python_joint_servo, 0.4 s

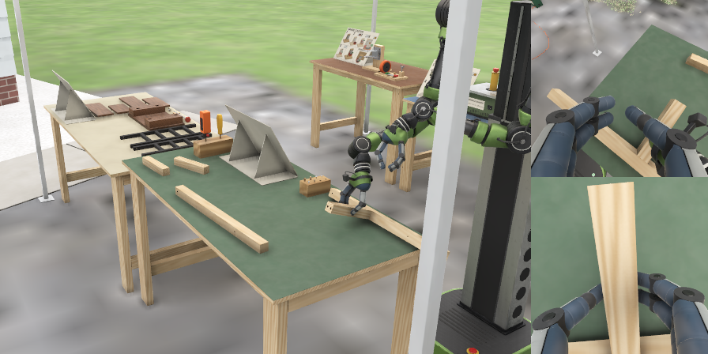R joints 5 6 72 44 -68 63, 573 -192 870, 38 -2 -92, 0 -100 2, 29, tips 0 -22 144, 12 24 146, -12 24 146. L joints -49 6 101 -25 -60 158, 511 -75 1072, 54 34 -77, 52 -86 -2, 13, tips 0 16 146, 12 -14 146, -12 -14 147. Torso joints 811. Base. Camera 1876 1337 1815, -48 -79 -38, -85 52 0
right.servo_j([0.088, 0.112, 1.259, 0.775, -1.184, 1.101])
right.gripper.move(0.029)
right.move_thumb(0.000, -0.022, 0.144)
right.move_index(0.012, 0.024, 0.146)
right.move_middle(-0.012, 0.024, 0.146)
left.servo_j([-0.852, 0.097, 1.767, -0.444, -1.039, 2.757])
left.gripper.move(0.013)
left.move_thumb(0.000, 0.016, 0.146)
left.move_index(0.012, -0.014, 0.146)
left.move_middle(-0.012, -0.014, 0.147)
torso.move(0.811)
base.move(0.000, 0.000, 0.000)

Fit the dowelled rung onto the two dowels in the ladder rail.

right.servo_j([0.075, 0.322, 0.916, 0.712, -1.282, 1.225])
right.gripper.move(0.014)
right.move_thumb(0.000, 0.012, 0.126)
right.move_index(0.012, -0.005, 0.135)
right.move_middle(-0.012, -0.005, 0.135)
left.servo_j([-0.855, 0.095, 1.769, -0.448, -1.041, 2.760])
left.move_thumb(0.000, 0.016, 0.145)
left.move_middle(-0.012, -0.015, 0.147)
